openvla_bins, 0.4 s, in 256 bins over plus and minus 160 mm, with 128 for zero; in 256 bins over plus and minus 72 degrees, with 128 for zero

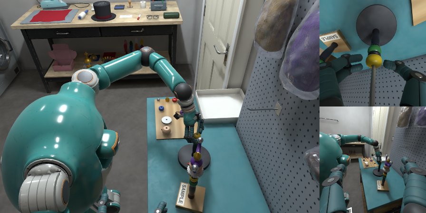R -65 232 534, 26 -57 78, 96 6 -28, 126, tips 0 -75 146, 12 74 147, -12 74 147. L 171 140 1019, 33 85 41, 53 -53 67, 42, tips 0 31 130, 12 -28 131, -12 -29 131. Base. Camera 934, -1 -76 -65

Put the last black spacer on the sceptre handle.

128 128 128 128 128 128 255 128 128 128 128 128 128 128 128 128 113 117 131 128 128 128 84 128 128 128 128 128 128 128 128 128 128 128 128
